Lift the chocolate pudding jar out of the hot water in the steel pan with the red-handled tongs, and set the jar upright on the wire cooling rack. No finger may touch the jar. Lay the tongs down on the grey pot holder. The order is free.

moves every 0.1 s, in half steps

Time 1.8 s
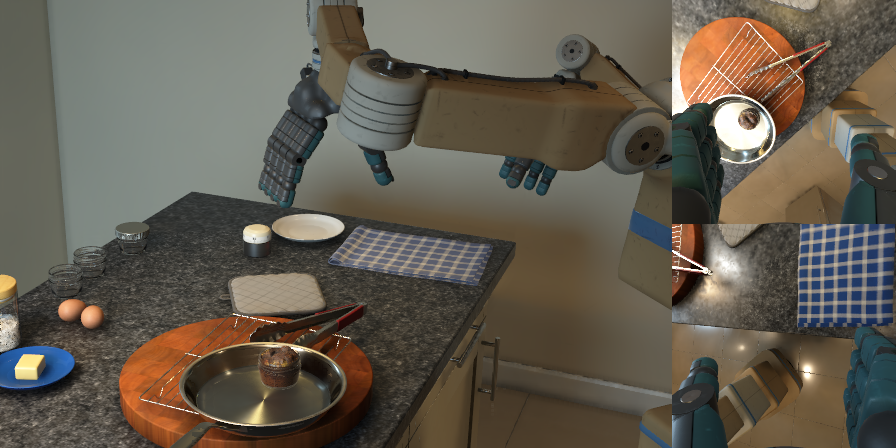C521 R600670754462591482528530591157t500404681i543593684m514593684r486593684l457593684e675643708 L503637649500600499592500540157t500597680i543407683m514407683r486407683l457407683e521584569

R504496497 L507496491
R504490497 L505490491
R504476497e495472505 L505476493e493510509
R504460499e494454503 L505460493e493494509
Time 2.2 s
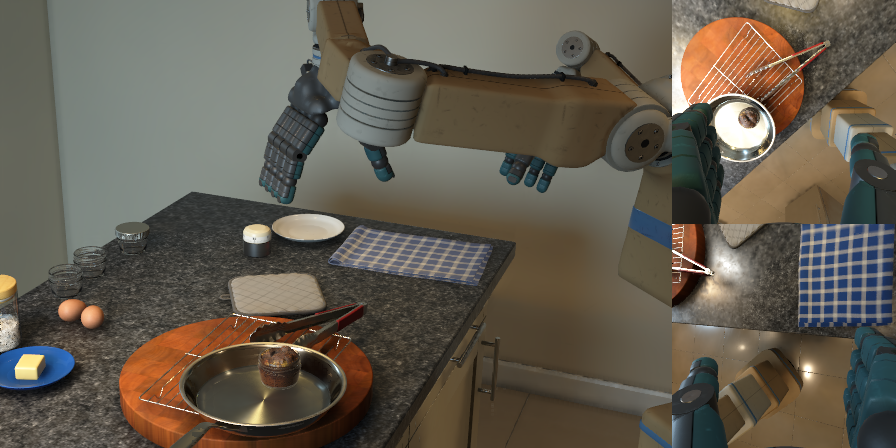C521 R600667754462591482528530591157t500404681i543593684m514593684r486593684l457593684e675642709 L503634649500600499592500540157t500597680i543407683m514407683r486407683l457407683e521582569

R504452499e494444503 L505452491e493484509
R506458497e494448501 L505458491e493488509
R504472497e494462501 L505472491e493502509
hold
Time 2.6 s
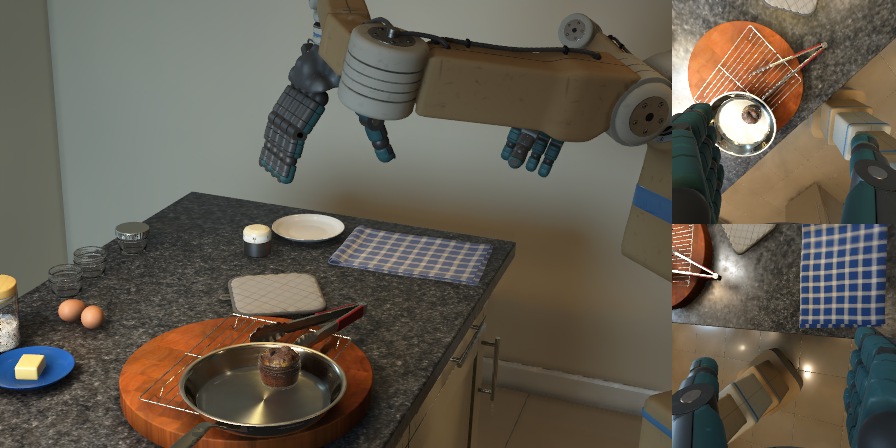C521 R600660754462591482528530591157t500404681i543593684m514593684r486593684l457593684e675633708 L503627649500600499592500540157t500597680i543407683m514407683r486407683l457407683e521574569

R504498497
hold
hold
hold
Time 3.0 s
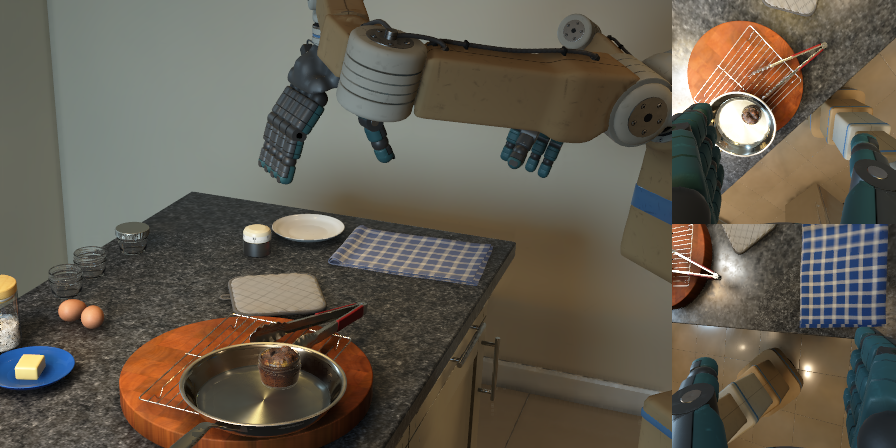C521 R600660754462591482528530591157t500404681i543593684m514593684r486593684l457593684e675633708 L503627649500600499592500540157t500597680i543407683m514407683r486407683l457407683e521575569

L505504493503492495500t500495500i500505500m500505500r500505500l500505500
L502516498507480491500t500490500i500510500m500510500r500510500l500510500
L498526500510468486500t500488500i500512500m500512500r500512500l500512500
L495534505513460482500t500489500i500511500m500511500r500511500l500511500
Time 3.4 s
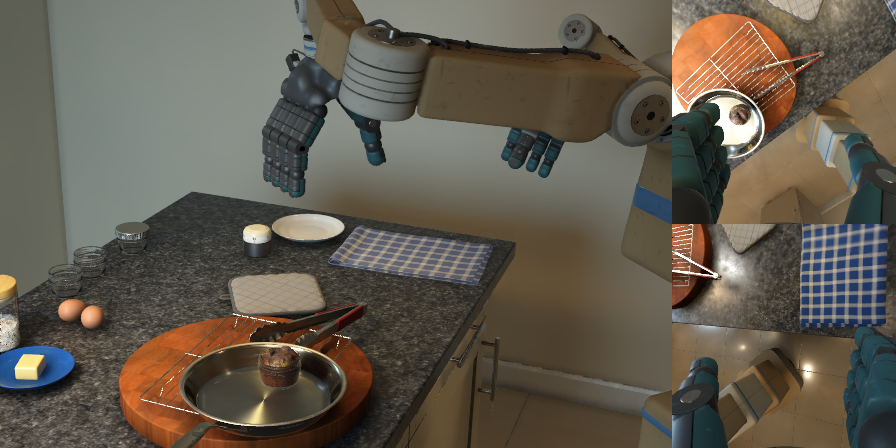C521 R600660754462591482528530591157t500404681i543593684m514593684r486593684l457593684e675634708 L502631650506600504585493551148t500589681i543415684m514415684r486415684l457415684e522574568

L493538507514454477500t500490499i500511500m500511500r500511500l500511500
L493540507514452477500t500490500i500511500m500511500r500511500l500511500
L495540507514452477500t500490500i500511500m500511500r500511500l500511500
L497538507515452479500t500490500i500511500m500511500r500511500l500511500
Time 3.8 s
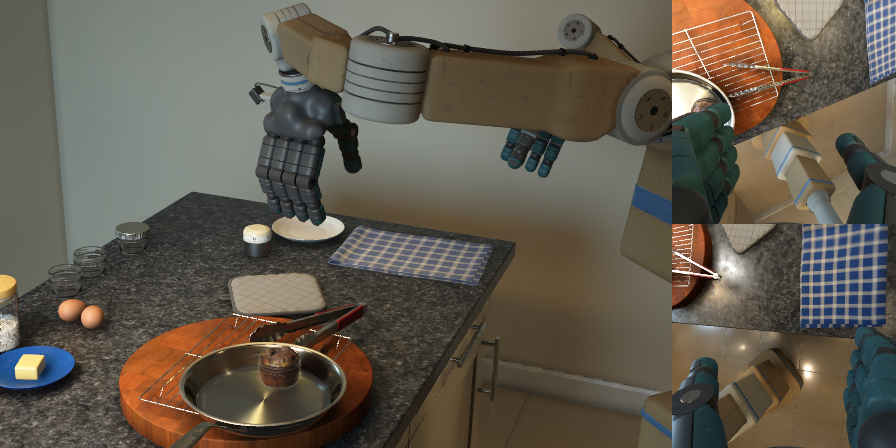C521 R600660754462591482528530591157t500404681i543593684m514593684r486593684l457593684e675633708 L500642654521596521556471578121t500577681i543430684m514430684r486430684l457430684e522575565

L497540509517450479500t500490500i500511500m500511500r500511500l500511500
L497540507516450477500t500490500i500511500m500511500r500511500l500511500
L497536505514452477500t500490500i500511500m500511500r500511500l500511500
L497534505514452477500t500490500i500511500m500511500r500511500l500511500
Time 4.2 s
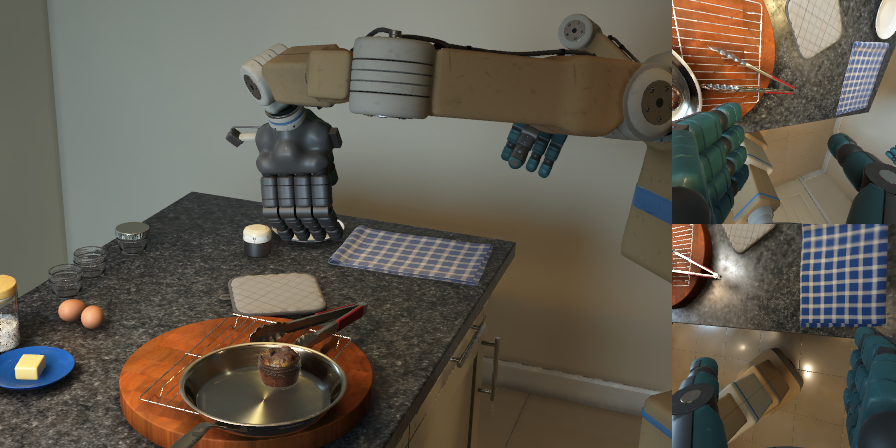C521 R600660754462591482528530591157t500404681i543593684m514593684r486593684l457593684e675634708 L497651658526588540518455588099t500567681i543442684m514442684r486442684l457442684e524574562

L497532507515450479500t500490500i500511500m500511500r500511500l500511500
L499530504515450479500t500490500i500511500m500511500r500511500l500511500
L500528502514452477500t500490500i500505500m500505500r500505500l500505500
L502526500514452477500t500489500i500504500m500504500r500504500l500504500
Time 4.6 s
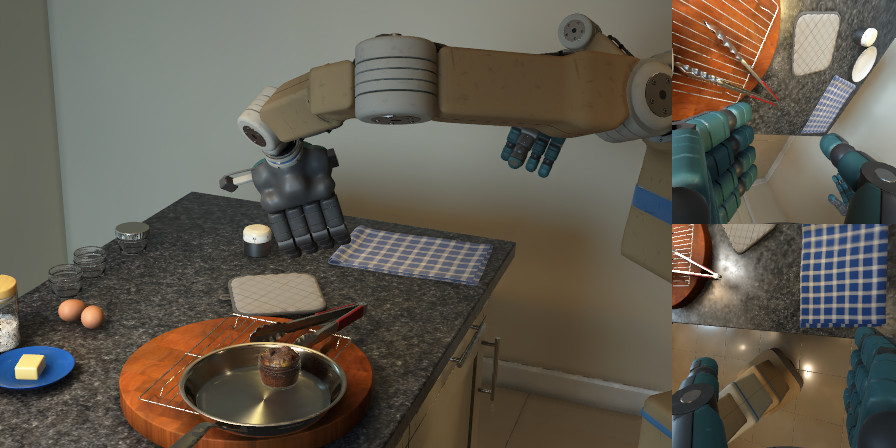C521 R600660754462591482528530591157t500404681i543593684m514593684r486593684l457593684e675633708 L496659660523580556483447583080t500558681i543453684m514453684r486453684l457453684e525575559

L504524499514450477500t500500499i500501500m500501500r500501500l500501500
L504522499513450478500t500495499i500505499m500505499r500505499l500505499
L504518497513452478500t500499500i500502500m500502500r500502500l500502500
L505516495513452480500t500495500i500501500m500501500r500501500l500501500
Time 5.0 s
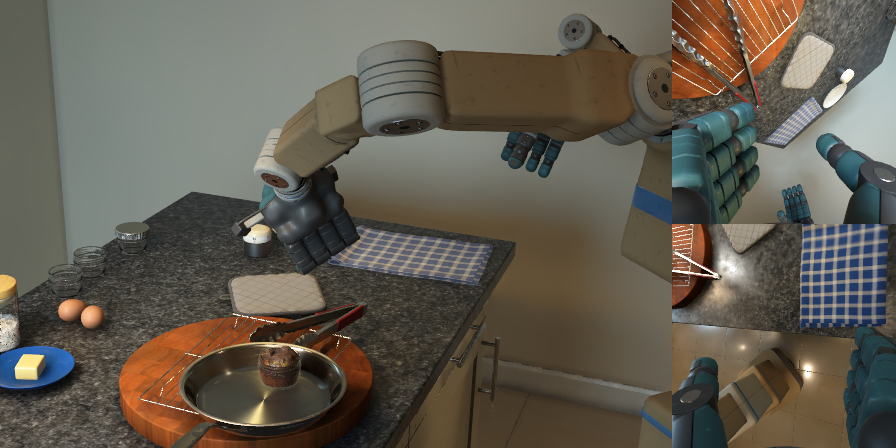C521 R600660754462591482528530591157t500404681i543593684m514593684r486593684l457593684e675633708 L494666662511569572441446561072t500553680i543455684m514455684r486455684l457455684e526576555

L507514495513450478500t500499500
L507510493513450478500t500490499i500504500m500504500r500504500l500504500
L507508491511450478500t500498500i500499500m500499500r500499500l500499500
L507508491511452478500t500496500i500501500m500501500r500501500l500501500
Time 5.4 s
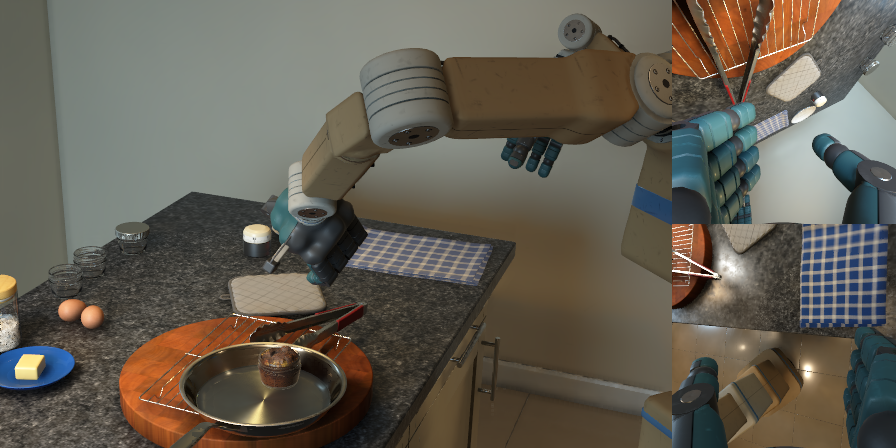C521 R600660754462591482528530591157t500404681i543593684m514593684r486593684l457593684e675633708 L494670663496563578418453533066t500549680i543457684m514457684r486457684l457457684e528578552

L507504491511452478500t500500501i500498500m500498500r500498500l500498500
L506500489511450478500t500499500
L508500487511450478500t500501500
L508498487511450478500t500500499
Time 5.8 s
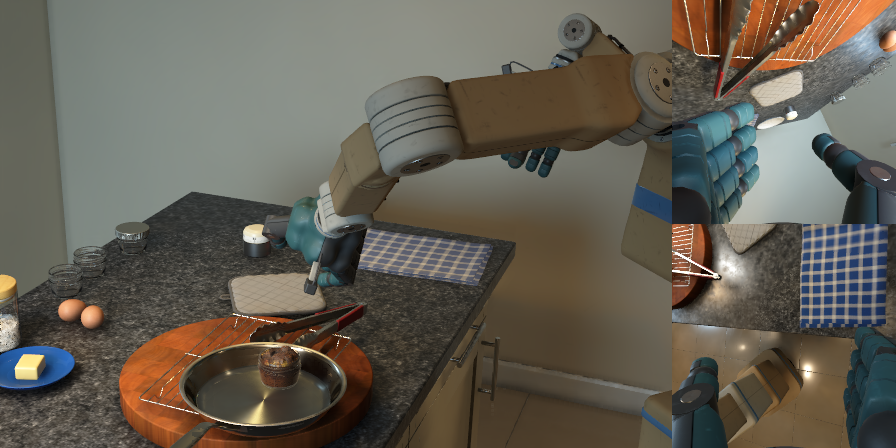C521 R600660754462591482528530591157t500404681i543593684m514593684r486593684l457593684e675633708 L493673663474558577405469491068t500548681i543455684m514455684r486455684l457455684e530585546

L504498489510450476500
L504498489510452476500
L503500491508452476500
L501500496508452476500t500500501
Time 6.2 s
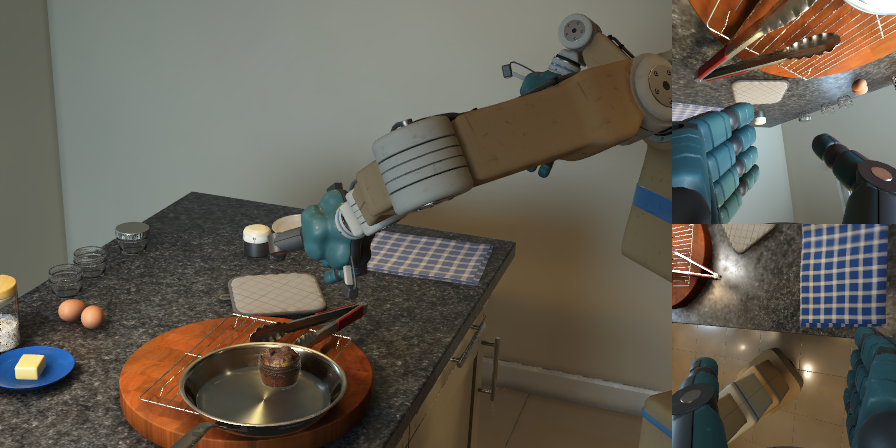C521 R600660754462591482528530591157t500404681i543593684m514593684r486593684l457593684e675633708 L493675662457559569412488455068t500548680i543455684m514455684r486455684l457455684e533596543

L502500500508452474500
L500502502508452474500
L499504504508452474500
L499504506506452475500
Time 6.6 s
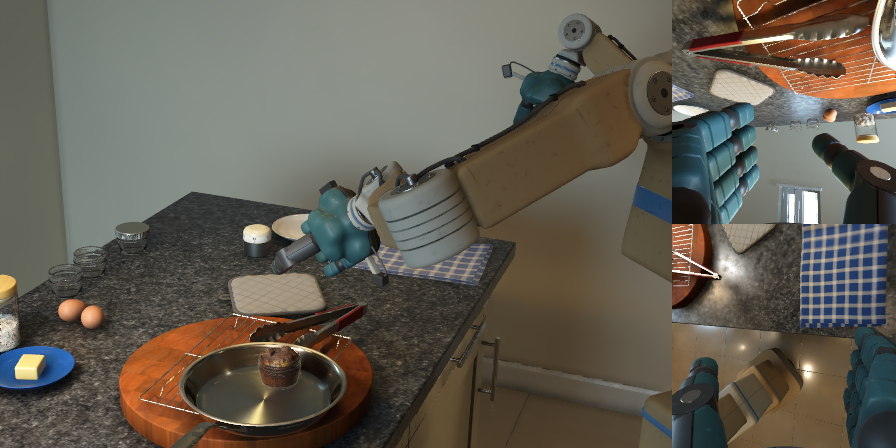C521 R600660754462591482528530591157t500404681i543593684m514593684r486593684l457593684e675633708 L492676663446564555433507426068t500548681i543455684m514455684r486455684l457455684e535613545

L500504510506452475500
L500504512506452475500
L500506512506450475500
L500508514506450475500
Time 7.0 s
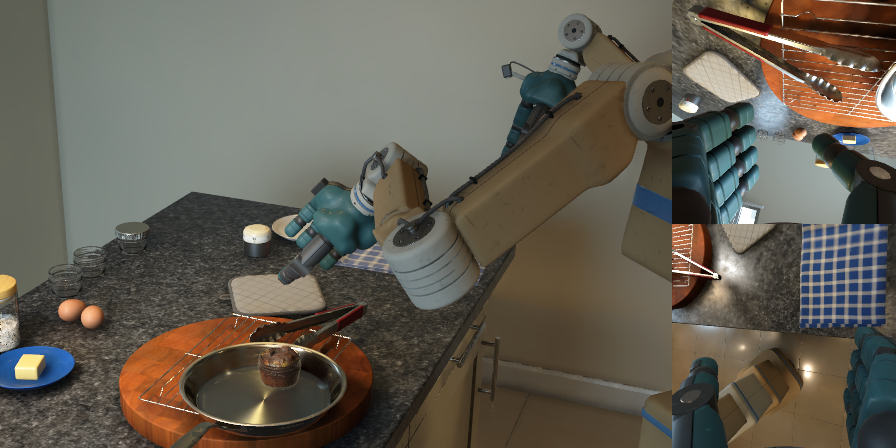C521 R600660754462591482528530591157t500404681i543593684m514593684r486593684l457593684e675633708 L491679666443573537467521408068t500548681i543455684m514455684r486455684l457455684e538632556

L505510515506450473500
L507512515506450473500
L509512517504452475500
L512512520504452475500
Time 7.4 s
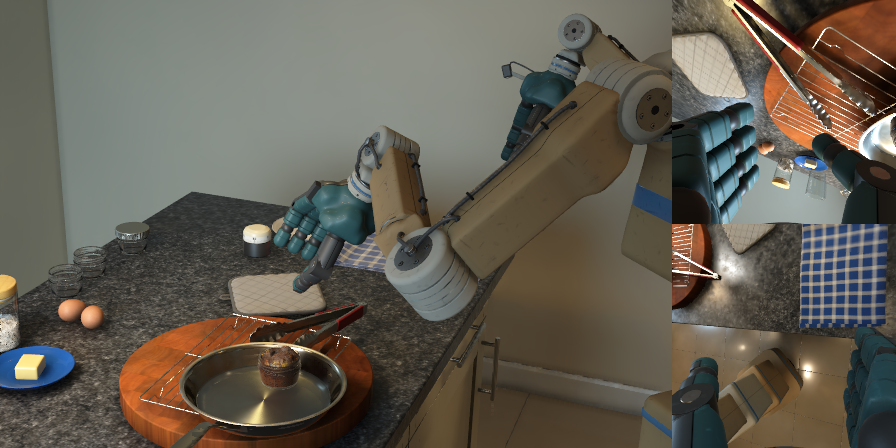C521 R600660754462591482528530591157t500404681i543593684m514593684r486593684l457593684e675633708 L493683669448583520507528404068t500548681i543455684m514455684r486455684l457455684e540644574

L516512524504450475500
L518514525502450475500
L521516527502450475500
L523516527502450475500
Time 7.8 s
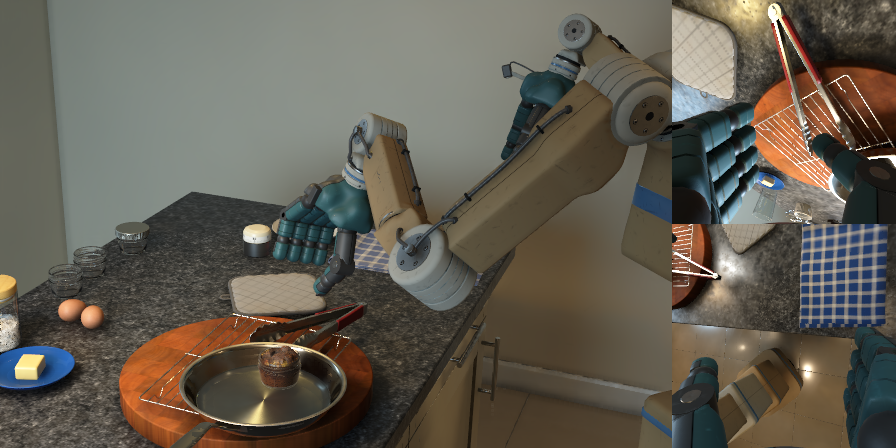C521 R600660754462591482528530591157t500404681i543593684m514593684r486593684l457593684e675633708 L496687675461592504547524415068t500548681i543455684m514455684r486455684l457455684e542650593

L525514526502454477500
L525512526503458479500
L522508521502468486500
L516502513500478490500
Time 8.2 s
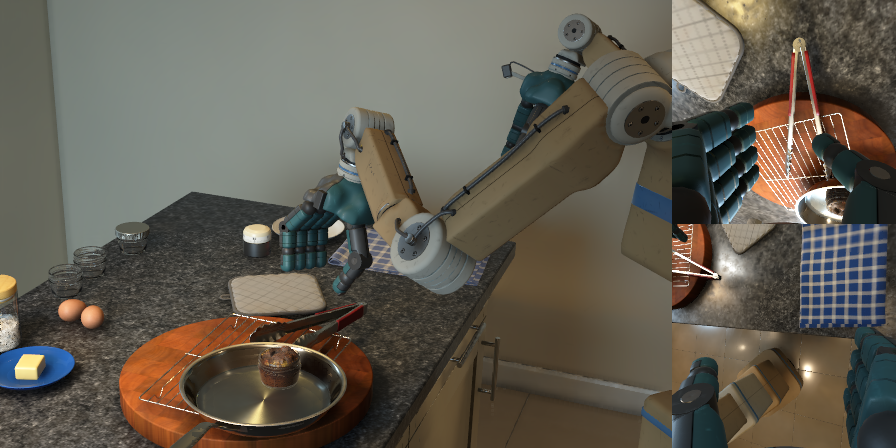C521 R600660754462591482528530591157t500404681i543593684m514593684r486593684l457593684e675634708 L501690680473596496572517432068t500548681i543455684m514455684r486455684l457455684e544651607

L511498504
hold
hold
hold
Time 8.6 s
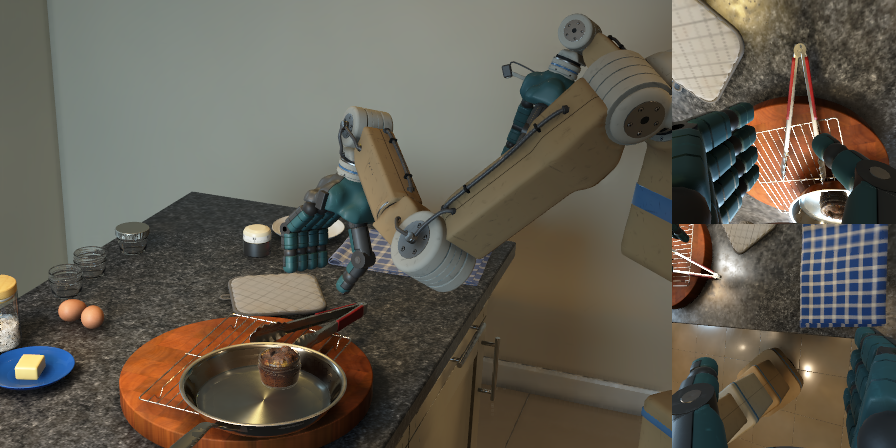C521 R600660754462591482528530591157t500404681i543593684m514593684r486593684l457593684e675634708 L502691681475597495574516434068t500548681i543455684m514455684r486455684l457455684e544651608

L502496500
hold
L506508497498500498500t500498500i500501500m500501500r500501500l500501500
L513530494491498495500t500494499i500503500m500503500r500503500l500503500
L517550493485498492500t500497500i500501500m500501500r500501500l500501500
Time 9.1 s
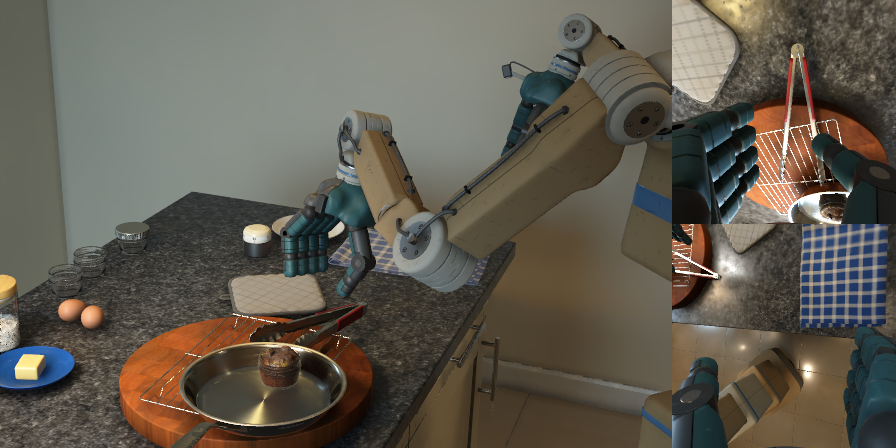C521 R600660754462591482528530591157t500404681i543593684m514593684r486593684l457593684e675633708 L502692681476597494574514434067t500548681i543455684m514455684r486455684l457455684e545652610

L519560493480500491500t500493499i500503500m500503500r500503500l500503500
L517558493483500495500t500501500i500501500m500501500r500501500l500501500
L511550494489500498500
L508538497494500501500i500499500m500499500r500499500l500499500
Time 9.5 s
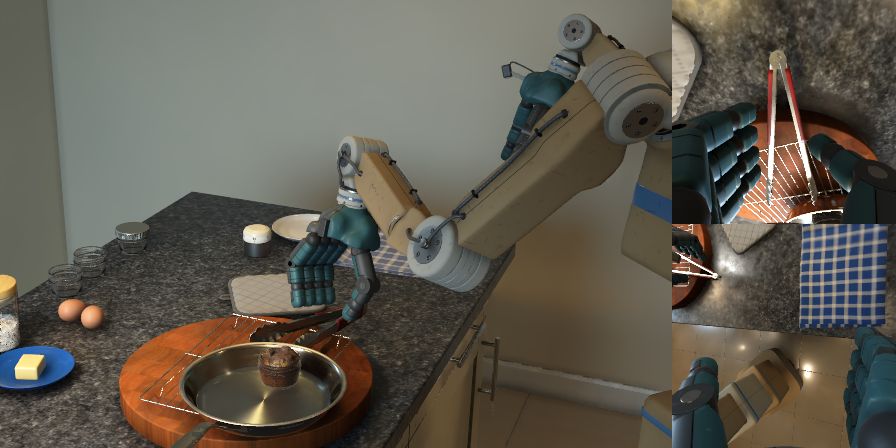C521 R600660754462591482528530591157t500404681i543593684m514593684r486593684l457593684e675633708 L505707679482596480575501434062t500545680i543457684m514457684r486457684l457457684e551655616

R503496495 L504530497496500503500
L504518499
L504506499500500502500
hold
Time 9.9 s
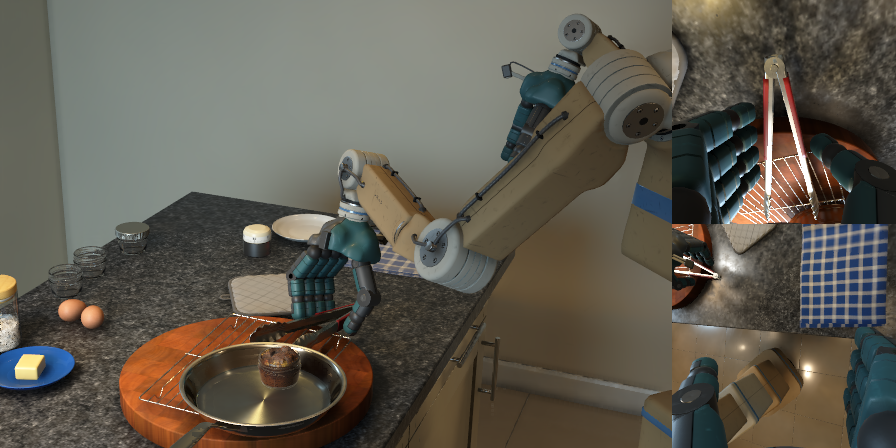C521 R600660754462591482528530591157t500404681i543593684m514593684r486593684l457593684e675634708 L506712679481596478575500434064t500546680i543457684m514457684r486457684l457457684e554656618

hold
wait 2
L504494497
L504492497
L503492495
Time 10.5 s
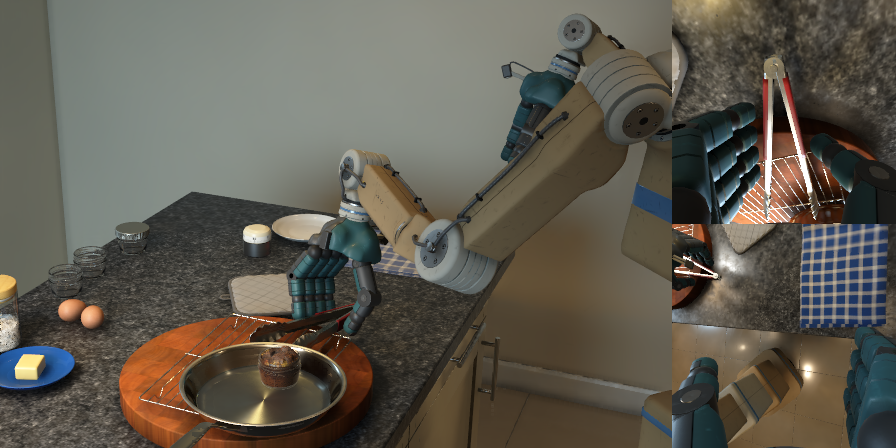C521 R600660754462591482528530591157t500404681i543593684m514593684r486593684l457593684e675633708 L506712679480596479575501434064t500546680i543457684m514457684r486457684l457457684e554656617

L504492497
L504494497
hold
Lt500499500i500501500m500501500r500501500l500501500
L502500500498500500500t500498500
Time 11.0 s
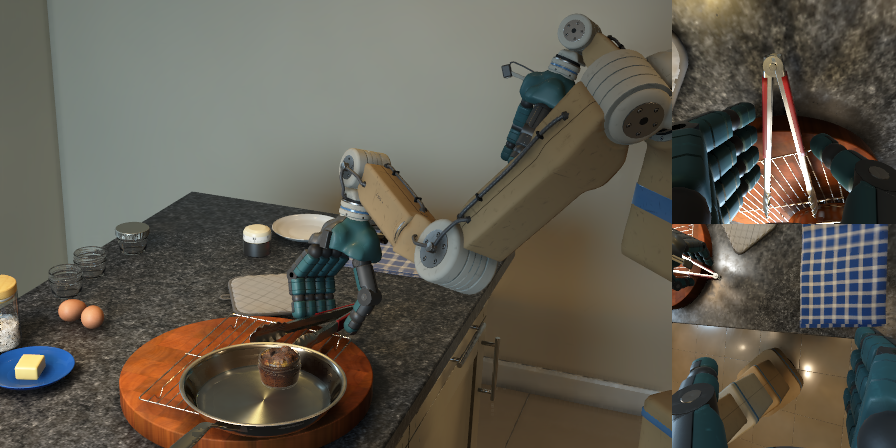C521 R600660754462591482528530591157t500404681i543593684m514593684r486593684l457593684e675633708 L506711679480596479575501434064t500546680i543457684m514457684r486457684l457457684e553656617

L502506500498498502500t500494499i500503499m500503499r500503499l500503499
L502508500498498502500t500497500i500501500m500501500r500501500l500501500
L502506498t500493499i500503500m500503500r500503500l500503500
L502500498498500500500t500501500i500501500m500501500r500501500l500501500
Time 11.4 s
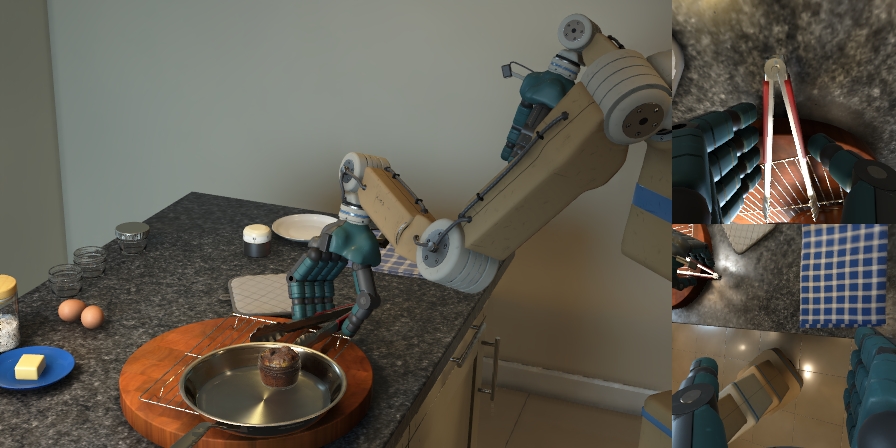C521 R600660754462591482528530591157t500404681i543593684m514593684r486593684l457593684e675633708 L505714679480595477575500434058t500542680i543458683m514458683r486458683l457458683e554657618

hold
L504496499i500499500m500499500r500499500l500499500
hold
Lt500500501i500501500m500501500r500501500l500501500
Lt500495500i500505500m500505500r500505500l500505500
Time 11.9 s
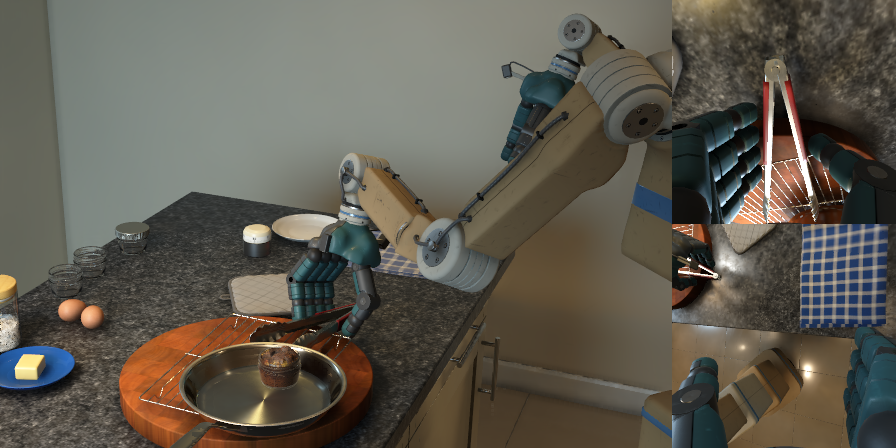C521 R600660754462591482528530591157t500404681i543593684m514593684r486593684l457593684e675633708 L505714679480595476575500434059t500543680i543459683m514459683r486459683l457459683e554656619

Lt500495500
L502494498t500495500i500505500m500505500r500505500l500505500
Lt500495500i500505500m500505500r500505500l500505500
Lt500495500i500505500m500505500r500505500l500499500
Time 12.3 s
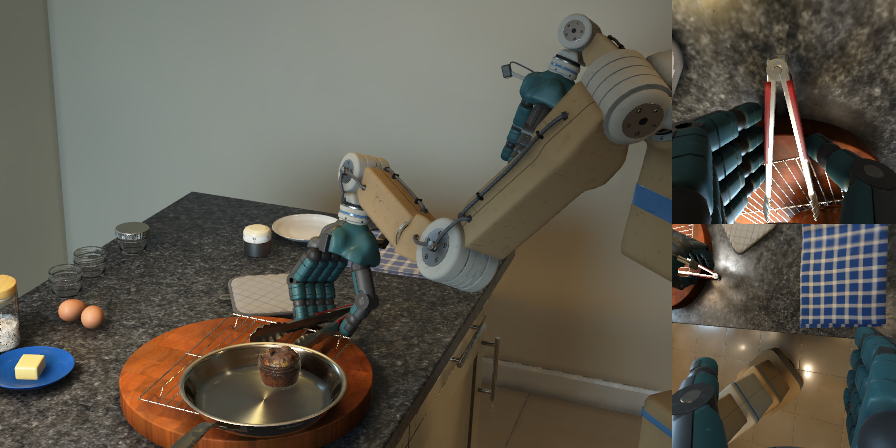C521 R600660754462591482528530591157t500404681i543593684m514593684r486593684l457593684e675633708 L505714679480595476575500434049t500539680i543464683m514464683r486464683l457464683e554656619

Lt500501500i500505500m500505500r500505500l500499500
Lt500501500i500505500m500505500r500505500
Li500505500m500505500r500505500
Li500505500m500505500r500505500
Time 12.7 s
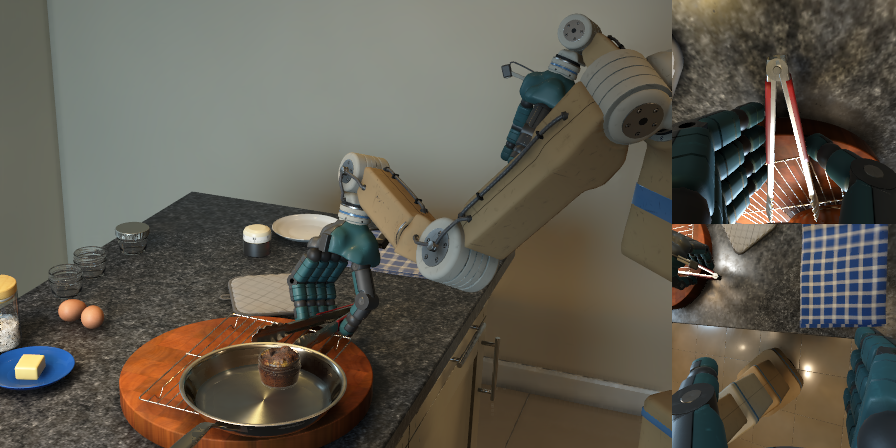C521 R600660754462591482528530591157t500404681i543593684m514593684r486593684l457593684e675633708 L505714679480595476575500434046t500539680i543467684m514467684r486467684l457467684e554656619

Li500505500m500505500r500505500
Li500505500m500505500r500505500
Li500505500m500505500r500505500
Li500506500m500506500r500506500
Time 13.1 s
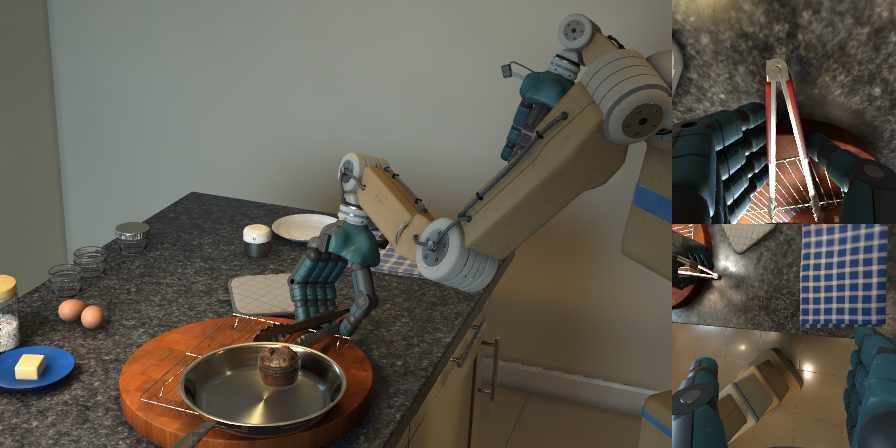C521 R600660754462591482528530591157t500404681i543593684m514593684r486593684l457593684e675633708 L505714679480595476575500434045t500540680i543469684m514469684r486469684l457469684e554656619

hold
Li500506500m500506500r500506500
Li500506500m500506500r500506500
hold
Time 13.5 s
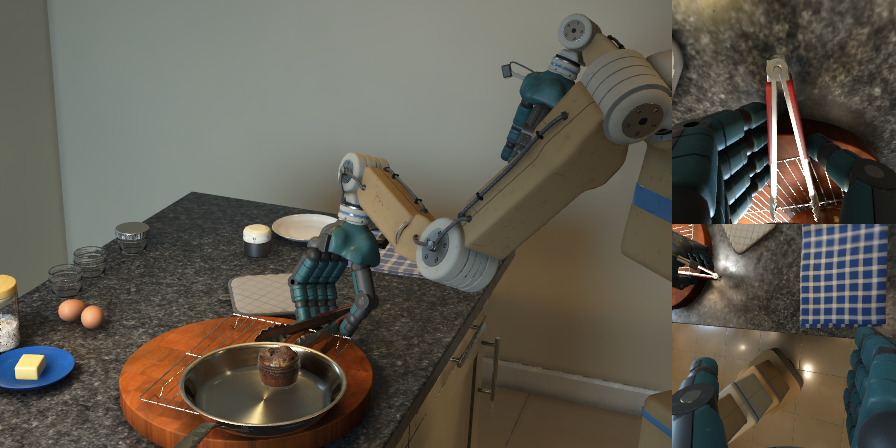C521 R600660754462591482528530591157t500404681i543593684m514593684r486593684l457593684e675634708 L505714679480595476575500434043t500540680i543471684m514471684r486471684l457471684e554656619

Li500506500m500506500r500506500
L506486497502500500500
L508470497506500497500i500506499m500506499r500506499
L508454497507500495500i500507499m500507499r500507499
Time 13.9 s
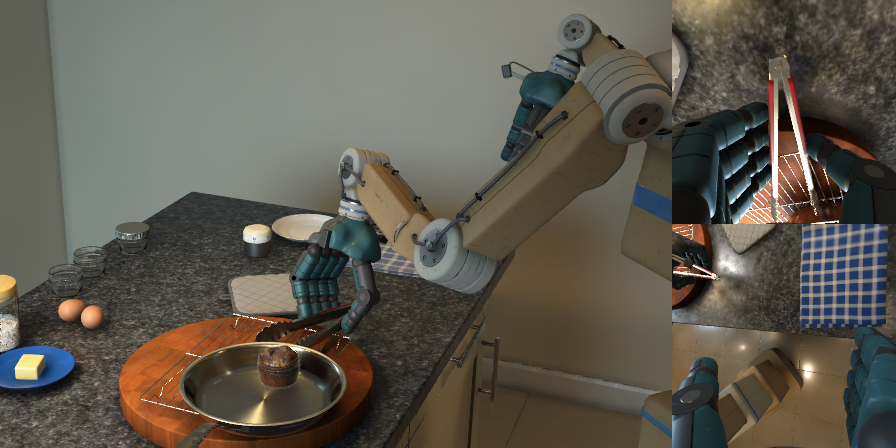C521 R600660754462591482528530591157t500404681i543593684m514593684r486593684l457593684e675634708 L506710679481596479575500434042t500540680i543472684m514472684r486472684l457472684e553656617

L509440494509500492500r500502499
L512436490511502490500
L514436486512502488500
L518442477514502486500i500501500m500501500l500495500
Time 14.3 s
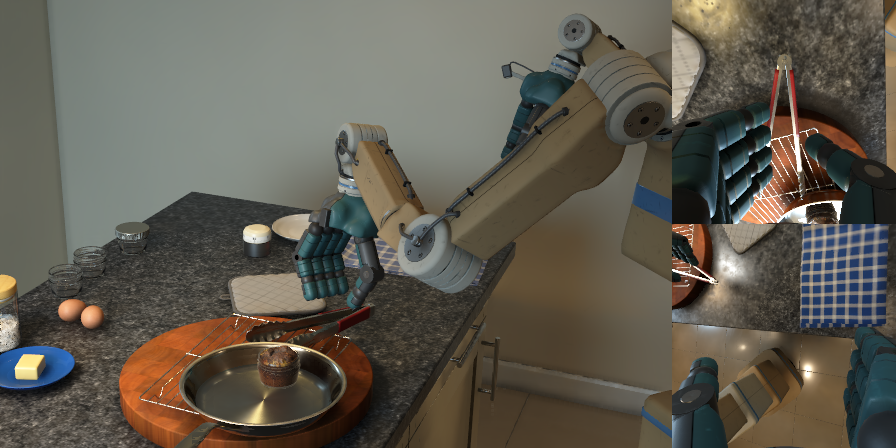C521 R600660754462591482528530591157t500404681i543593684m514593684r486593684l457593684e675633708 L508699678487598486574501433041t500540680i543473684m514473684r486473684l457473684e547652611

L523448468514502486500t500489498i500504499m500504499r500504499l500504499
L528456459514502486500t500497500i500503500m500503500r500503500l500503500
L531460454516500485500t500495500i500505500m500505500r500505500l500505500
L533464452515500483500t500496500i500504500m500504500r500504500l500504500
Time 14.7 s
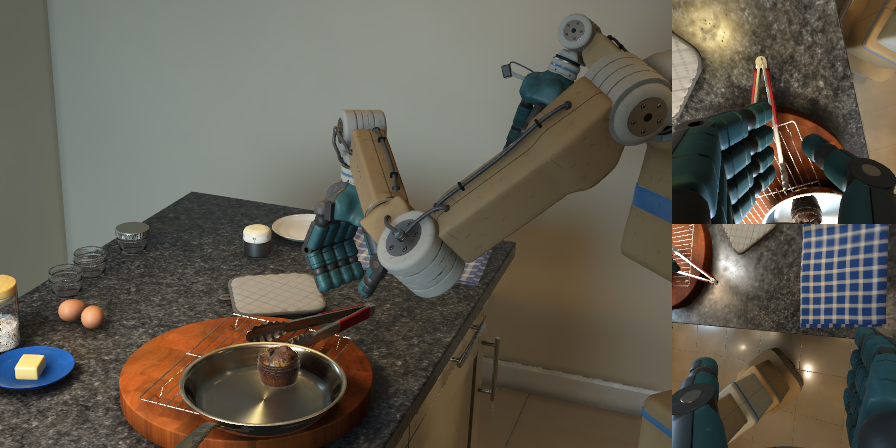C521 R600660754462591482528530591157t500404681i543593684m514593684r486593684l457593684e675633708 L514689669497600499573501432033t500535680i543477683m514477683r486477683l457477683e538646595

L532466450513502484500t500496500i500504500m500504500r500504500l500504500
L529470457512502486500t500496500i500505500m500505500r500505500l500505500
L525476465510502488500t500496500
L517484479507500491500t500496500i500504500m500504500r500504500l500504500
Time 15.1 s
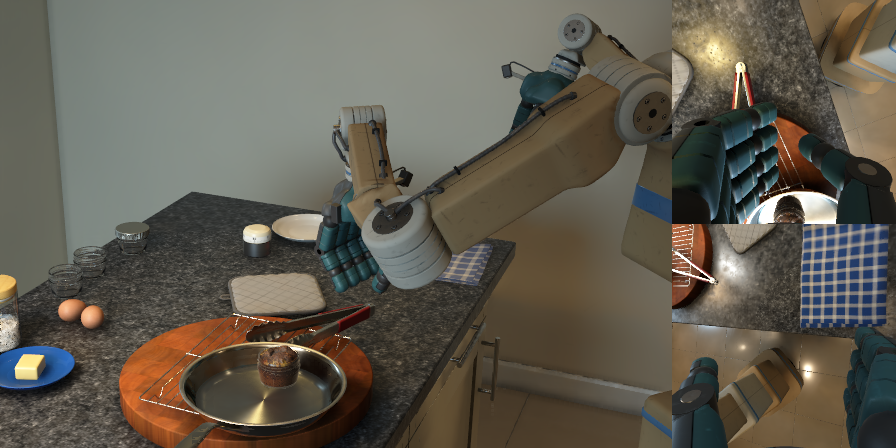C521 R600660754462591482528530591157t500404681i543593684m514593684r486593684l457593684e675633708 L519684661506600507572501431024t500531680i543482683m514482683r486482683l457482683e531634577

L509490490t500496500i500504500m500504500r500504500l500504500
Lt500496500i500504500m500504500r500504500l500504500
Lt500496500i500504500m500504500r500504500l500504500
Lt500496500i500504500m500504500r500504500l500504500
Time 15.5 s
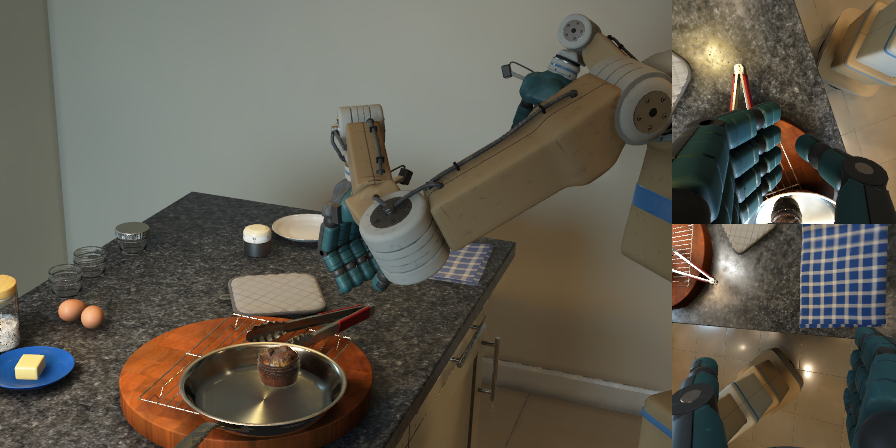C521 R600660754462591482528530591157t500404681i543593684m514593684r486593684l457593684e675633708 L520684661507599508573500431015t500527680i543486683m514486683r486486683l457486683e531632575

Lt500496500i500504500m500504500r500504500l500504500
Lt500496500i500504500m500504500r500504500l500504500
Lt500496500i500504500m500504500r500504500l500504500
Lt500496500i500504500m500504500r500504500l500504500
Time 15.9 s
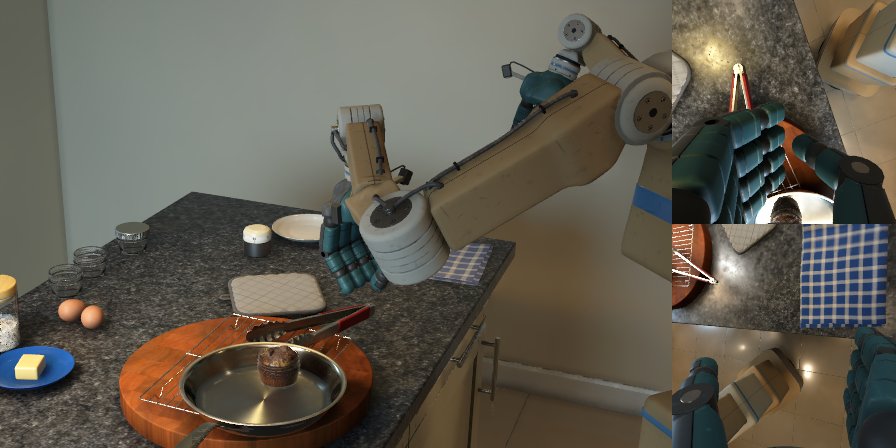C521 R600660754462591482528530591157t500404681i543593684m514593684r486593684l457593684e675633708 L520684661507599508573500431007t500523680i543491683m514491683r486491683l457491683e531632575

Lt500496500
Lt500496500i500501500m500501500r500501500l500501500
Li500492500m500492500r500492500l500492500
L499504504498502502500t500504500i500486500m500486500r500486500l500486500
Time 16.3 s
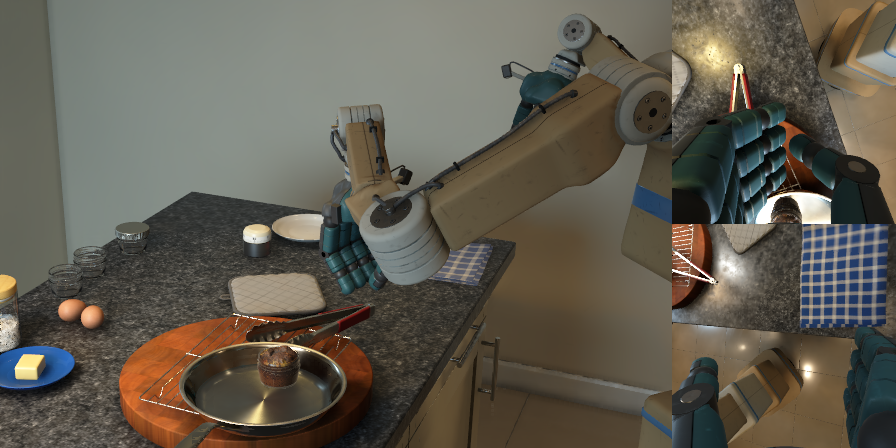C521 R600660754462591482528530591157t500404681i543593684m514593684r486593684l457593684e675633708 L520684661507599508572500431005t500520680i543489683m514489683r486489683l457489683e531632575

L492512513497502507500t500510500i500482500m500482500r500482500l500482500
L487518522493502509500t500516500i500480500m500480500r500480500l500480500
L484522527491502510500t500519500i500483500m500483500r500483500l500483500
L484524527489504510500t500519500i500482500m500482500r500482500l500482500
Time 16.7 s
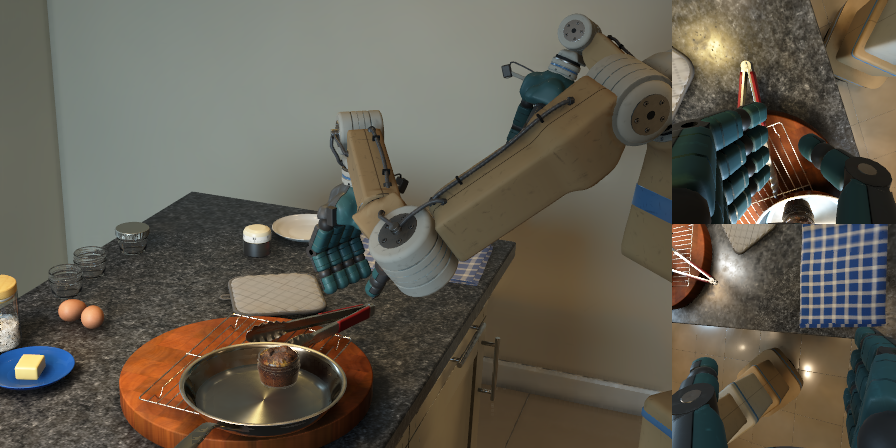C521 R600660754462591482528530591157t500404681i543593684m514593684r486593684l457593684e675633708 L516689666502600502571500430041t500534680i543468683m514468683r486468683l457468683e534640584

L486524525490504512500
L487524522492504512500t500509500
L487524522492502512500
L487524520492502512500
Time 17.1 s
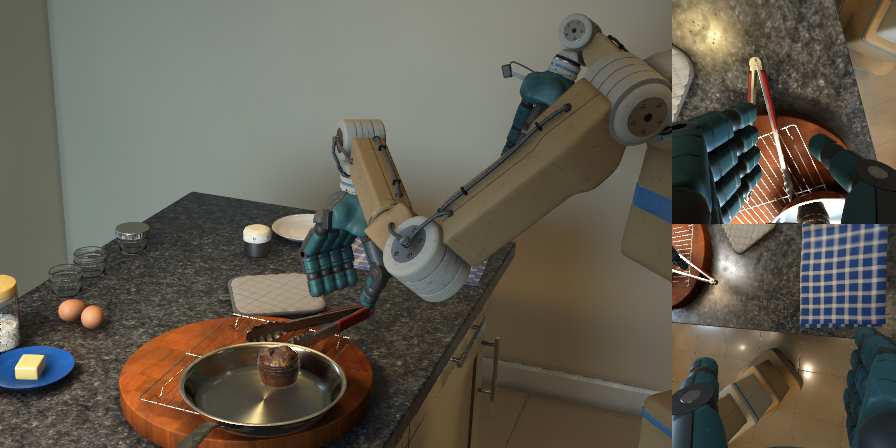C521 R600660754462591482528530591157t500404681i543593684m514593684r486593684l457593684e675633708 L512695671495600495569500428061t500544680i543458683m514458683r486458683l457458683e540648596

L489522520492504512500
L491520518492504512500
L493520517491502510500
L492520515493502509500
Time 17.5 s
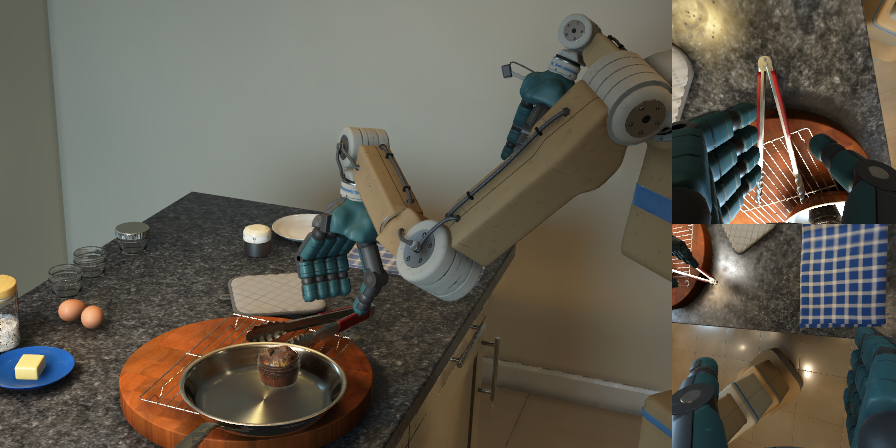C521 R600660754462591482528530591157t500404681i543593684m514593684r486593684l457593684e675633708 L510701675489599489568499426061t500545680i543458683m514458683r486458683l457458683e546653605

L492518515493502509500
L492516513493502509500
L494514511495502509500
L499508506497502507500
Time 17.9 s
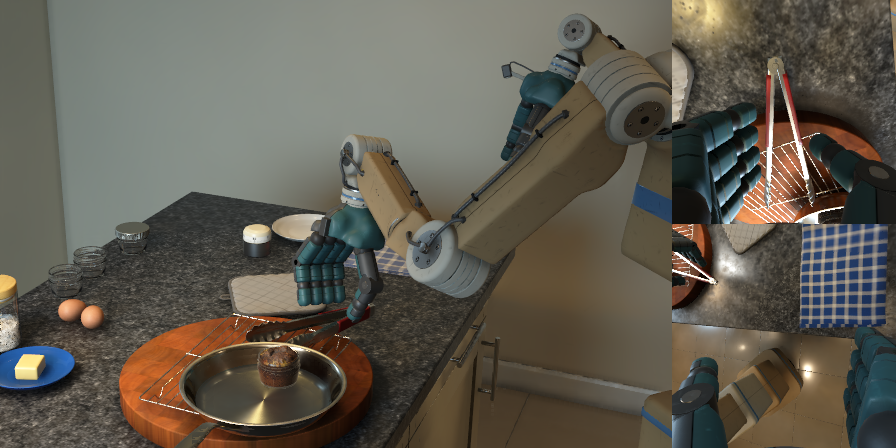C521 R600660754462591482528530591157t500404681i543593684m514593684r486593684l457593684e675633708 L508705678483597484567500425061t500545680i543458683m514458683r486458683l457458683e550655612

hold
hold
hold
L502508498t500499500i500502500m500502500r500502500l500502500
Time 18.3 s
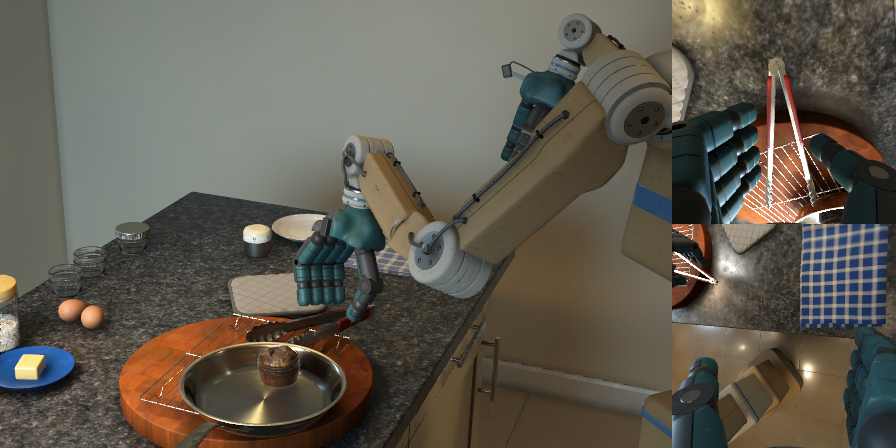C521 R600660754462591482528530591157t500404681i543593684m514593684r486593684l457593684e675633708 L508705678482597484566500425061t500545680i543458683m514458683r486458683l457458683e551656613

L502518498498500502500t500498500i500501500m500501500r500501500l500501500
L504524497t500492499i500503500m500503500r500503500l500503500
L504524499499500504500t500498500i500501500m500501500r500501500l500501500
L504522497t500493499i500504500m500504500r500504500l500504500
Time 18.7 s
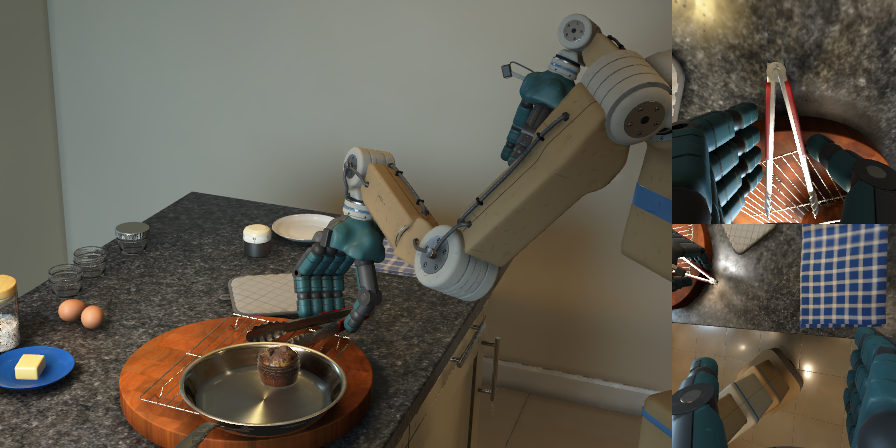C521 R600660754462591482528530591157t500404681i543593684m514593684r486593684l457593684e675633708 L508711678480596482566500425056t500541680i543460683m514460683r486460683l457460683e553657613

L504518497498500502500t500502501i500501500m500501500r500501500l500501500
L502508498
Li500499500m500499500r500499500l500499500
Lt500502500
hold
Lt500497500i500503500m500503500r500503500l500503500
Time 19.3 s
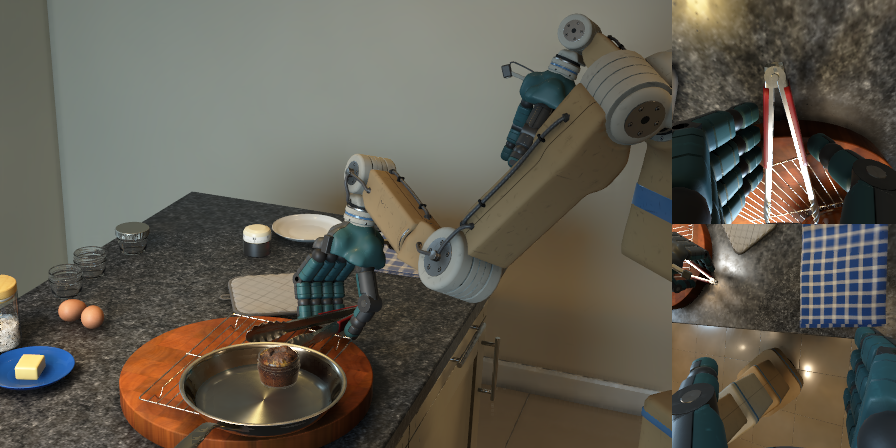C521 R600660754462591482528530591157t500404681i543593684m514593684r486593684l457593684e675633708 L508713678480596482566500425057t500543680i543460684m514460684r486460684l457460684e555658614

Lt500495500i500505500m500505500r500505500l500505500
hold
Lt500495500i500505500m500505500r500505500l500505500
Lt500495500i500505500m500505500r500505500l500499500
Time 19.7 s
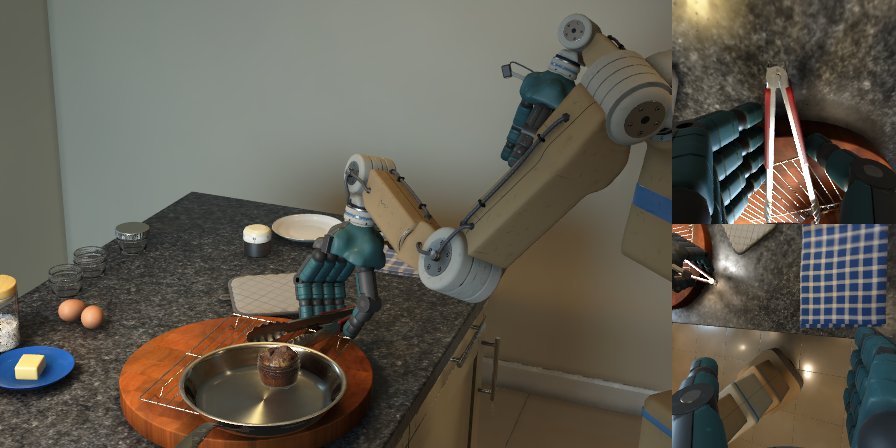C521 R600660754462591482528530591157t500404681i543593684m514593684r486593684l457593684e675633708 L508713678480596482566500425047t500538680i543466684m514466684r486466684l457466684e555658614

Lt500495500i500505500m500505500r500505500l500499500
Lt500501500i500505500m500505500r500505500
Lt500501500i500505500m500505500r500505500
Li500505500m500505500r500501500
